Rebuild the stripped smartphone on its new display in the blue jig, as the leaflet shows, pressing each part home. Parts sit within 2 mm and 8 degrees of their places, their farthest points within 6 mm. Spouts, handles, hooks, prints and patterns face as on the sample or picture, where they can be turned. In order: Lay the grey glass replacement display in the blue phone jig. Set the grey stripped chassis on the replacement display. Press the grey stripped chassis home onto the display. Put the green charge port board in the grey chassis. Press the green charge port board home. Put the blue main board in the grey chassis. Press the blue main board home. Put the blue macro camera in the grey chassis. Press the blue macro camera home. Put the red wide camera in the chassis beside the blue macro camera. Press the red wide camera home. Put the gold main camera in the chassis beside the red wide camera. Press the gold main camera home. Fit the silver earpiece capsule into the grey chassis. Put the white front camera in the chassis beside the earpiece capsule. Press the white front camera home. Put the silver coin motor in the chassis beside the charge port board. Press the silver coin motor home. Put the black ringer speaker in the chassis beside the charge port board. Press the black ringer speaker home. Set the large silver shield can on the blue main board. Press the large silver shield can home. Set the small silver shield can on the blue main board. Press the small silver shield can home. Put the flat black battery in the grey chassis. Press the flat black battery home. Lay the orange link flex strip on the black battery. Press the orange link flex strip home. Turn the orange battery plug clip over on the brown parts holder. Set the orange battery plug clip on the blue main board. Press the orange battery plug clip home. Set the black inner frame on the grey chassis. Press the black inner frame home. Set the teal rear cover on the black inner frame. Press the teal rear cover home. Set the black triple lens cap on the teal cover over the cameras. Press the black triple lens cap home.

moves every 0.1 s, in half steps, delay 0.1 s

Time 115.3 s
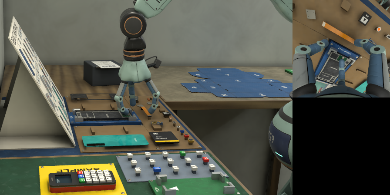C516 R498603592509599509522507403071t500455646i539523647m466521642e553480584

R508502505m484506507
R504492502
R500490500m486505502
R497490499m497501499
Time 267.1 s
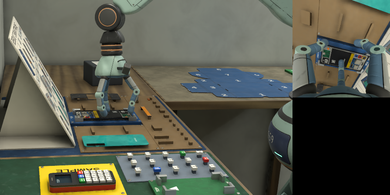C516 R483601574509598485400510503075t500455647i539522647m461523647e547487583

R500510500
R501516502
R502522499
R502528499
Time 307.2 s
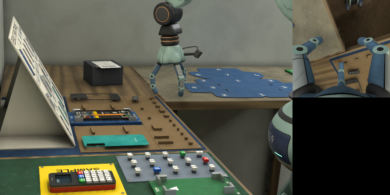C516 R527601643513599498441506420096t500441647i546527647m452528647e566473610

R472500504500478507500t500508499i490494495m510494498
R472500504500476507500t500509500i490494492m510494495
R473500503500476507500t500509500i488493487m510494491
R472500504500476507500t500512495i490494490m511493488
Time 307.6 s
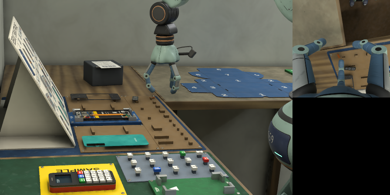C516 R521601644508600500456504410071t500450646i533519641m464521644e564474610

R472500504500476507500t500512492i491495494m510494491
R472500504500476507500t500512489i491495498m509495495
R472498504499478506500t500512490i489494499m509495498
R476498504499480506500t500509494i490494500m512493499
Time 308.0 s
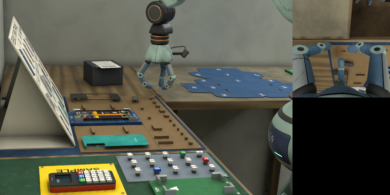C516 R514601645503600501474502403039t500468635i520511633m477513633e563476610

R481502503499482506500t500507497i496497500
R486508504498488504500t500505500i497498500m505497500
R492514503499492503500t500504500m503499500
R496518500t500504500
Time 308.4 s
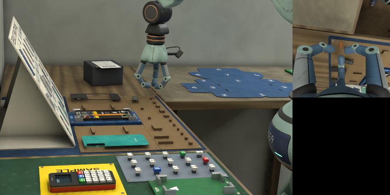C516 R511602645500600500485500401023t500475633i514508633m486508633e561477611

R499516498t500507500
R500510500
Rt500506500
Rt500501499i497499499m502498499
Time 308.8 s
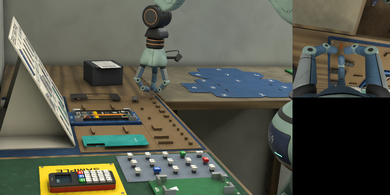C516 R510605645500600500485500401017t500482633i514508633m487508633e560478612

Rt500504497i493496496m507496496
Rt500501500i500501500m499500500
Rt500501501i502501501m498501501
hold
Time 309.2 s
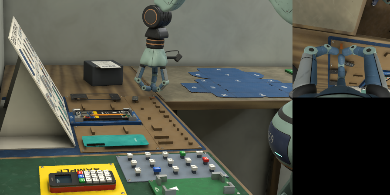C516 R510605645500600500485500401011t500485632i511506631m490506631e560478612

hold
R500508500
R499514498500502500500
R499518498
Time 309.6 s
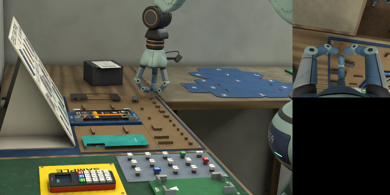C516 R510606645500600500484500401015t500484633i513507632m487508633e560479612

R500520500500502500500
R502518499
R500514500
R500510500
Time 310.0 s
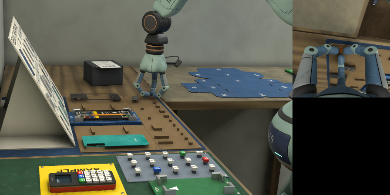C516 R510610645500600500484500401015t500484633i513507632m487508633e558481613

R500506500
hold
hold
Rt500505500i496498500m504497500
hold
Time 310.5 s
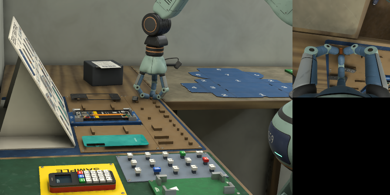C516 R510611645500600500484500401013t500485633i513507633m488507633e558482613

R500498500t500505500i496498500m505497500
Rt500505500i496497500m505498500
Rt500501499i499499499m501500499
Rt500501498i498498498m501500498
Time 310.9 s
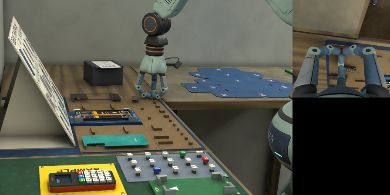C516 R510610645500600500484500401006t500489634i510506634m492505633e558482613

hold
hold
hold
hold
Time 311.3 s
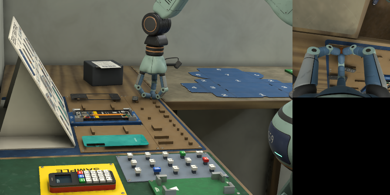C516 R510610645500600500484500401006t500489633i510506633m492505632e558482613

R500490500i498498498m500500501
R500480500
R498472497500504500500m501499500
R492468491500510500500
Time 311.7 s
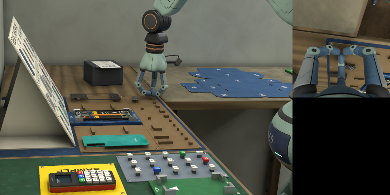C516 R510608645500600500483500401006t500489633i510506633m492505633e559480613

R477476472500522500500
R461488451498538501500
R446496430498558501500
R436498415498570501500
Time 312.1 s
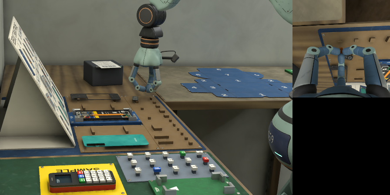C516 R502603635499600500455500411006t500488633i510506633m492505633e558479607

R430500407498576501500
R427500405497578499500
R428500406497578499500
R429500408498578501500
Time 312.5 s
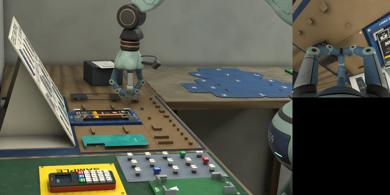C516 R487603614500600500413500450006t500488633i510506633m492505633e551484597

R428500406498580501500
R428500406498578501500
R435502414498572501500
R444502424498564501500
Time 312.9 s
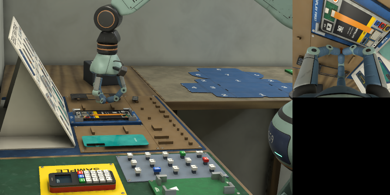C516 R473603597500600501400500499006t500488633i510506633m492505633e545490590

R461500447498546501500
R475500469498528501500
R488500489
R498500497498504501500
